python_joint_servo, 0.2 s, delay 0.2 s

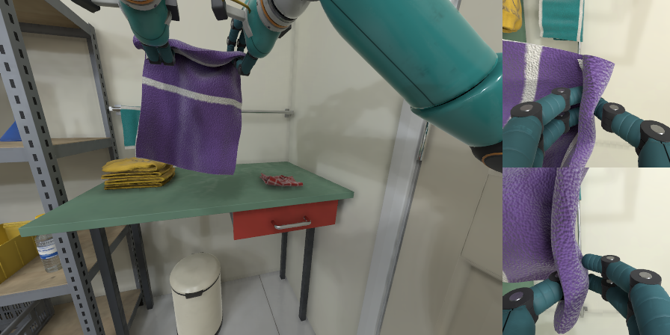R joints 66 38 -28 115 11 -72 48, 617 -93 1238, 97 22 -8, 7 2 100, 0, tips 0 -10 143, 12 4 145, -12 4 145. L joints 95 43 -64 108 12 -87 -97, 622 54 1240, 100 3 -9, 9 1 100, 0, tips 0 12 143, 12 -5 146, -12 -5 145. Torso joints 481. Base. Head -14 14. Camera 196 -23 1087, 94 -24 -24, -24 -97 0
right.servo_j([1.154, 0.671, -0.483, 2.010, 0.197, -1.257, 0.830])
right.gripper.move(0.000)
right.move_thumb(0.000, -0.010, 0.143)
right.move_index(0.012, 0.004, 0.145)
right.move_middle(-0.012, 0.004, 0.145)
left.servo_j([1.653, 0.755, -1.116, 1.882, 0.205, -1.527, -1.692])
left.gripper.move(0.000)
left.move_thumb(0.000, 0.012, 0.143)
left.move_index(0.012, -0.005, 0.146)
left.move_middle(-0.012, -0.005, 0.145)
torso.move(0.481)
base.move(0.000, 0.000, 0.000)
head.move(-0.246, 0.244)

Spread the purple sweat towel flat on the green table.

right.servo_j([1.155, 0.672, -0.482, 2.016, 0.198, -1.261, 0.830])
right.move_thumb(0.000, 0.005, 0.136)
right.move_index(0.012, -0.010, 0.138)
right.move_middle(-0.012, -0.010, 0.138)
left.servo_j([1.654, 0.757, -1.115, 1.888, 0.205, -1.532, -1.692])
left.move_thumb(0.000, -0.005, 0.135)
left.move_index(0.012, 0.010, 0.138)
left.move_middle(-0.012, 0.008, 0.139)
base.move(0.001, 0.000, 0.000)
